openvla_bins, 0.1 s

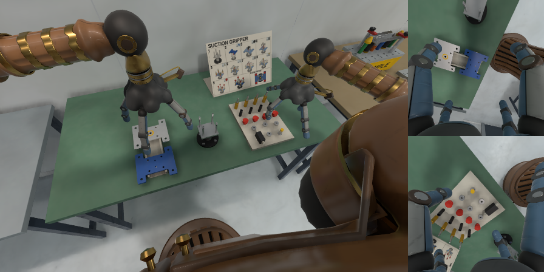R 362 -106 779, 1 55 83, -95 27 -17, 142, tips 0 -84 179, 146 0 158, 0 77 179, -146 0 158. L -156 -48 582, 0 55 83, 99 12 -8, 195, tips 0 110 179, 110 0 179, 0 -110 179, -110 0 179. Camera 770, 0 -55 -83

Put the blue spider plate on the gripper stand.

116 141 135 128 128 129 163 128 130 128 128 128 128 128 125 128 128 128 128 125 134 135 128 136 139 255 128 128 128 128 128 128 128 128 128 128 128 128
